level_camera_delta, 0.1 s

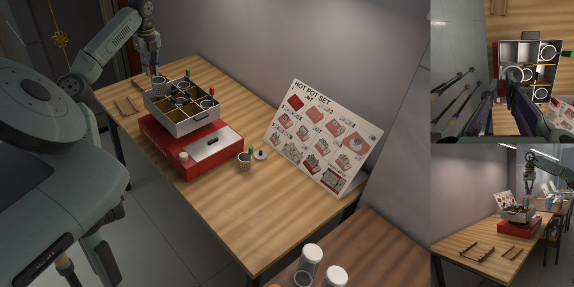R -241 726 1178, 1 100 -1, 81 0 59, 13. Base. Camera 1080, 0 68 73, 100 0 0

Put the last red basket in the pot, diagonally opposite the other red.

R473518532501499501487 B500500500
